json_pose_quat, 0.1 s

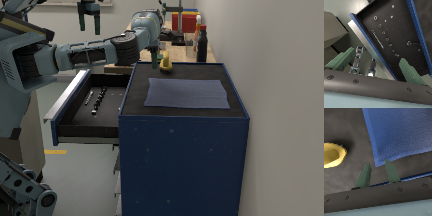R 581 -338 193, 0 -11 -99, -72 -69 7, 34. L 426 -69 327, 0 0 -100, 0 -100 0, 110. Camera -463 -1467 654, 64 66 -40, 72 -69 1
{"right": {"position": [0.581, -0.338, 0.193], "rotation": [0.050, 0.919, -0.391, 0.024], "gripper": 0.034}, "left": {"position": [0.426, -0.069, 0.327], "rotation": [0.000, 1.000, 0.000, 0.000], "gripper": 0.110}}

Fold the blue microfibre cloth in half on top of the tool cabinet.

{"right": {"position": [0.580, -0.339, 0.183], "rotation": [0.050, 0.919, -0.390, 0.024]}}
